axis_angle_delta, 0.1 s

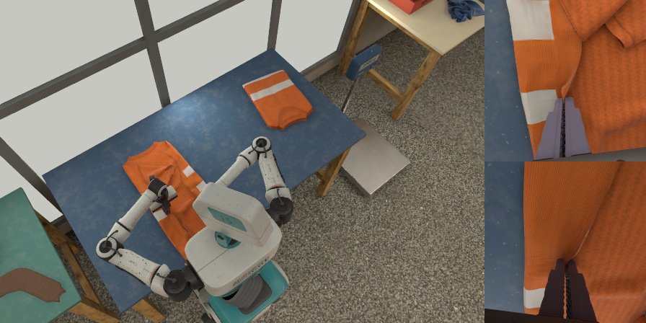R 363 -73 23, 31 0 -95, -1 100 0, 4. L 437 96 20, 0 0 -100, 1 -100 0, 3. Base. Camera -280 251 1684, 38 -32 -87, -60 -80 3

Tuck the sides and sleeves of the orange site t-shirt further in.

right position: 0.1 0.4 0.7; rotation: -0.87 -0.28 0.42 0.1; gripper: 0.0
left position: 0.0 -0.4 0.7; rotation: -0.21 0.92 -0.32 0.1; gripper: 0.0
base: 0.0 0.0 0.0
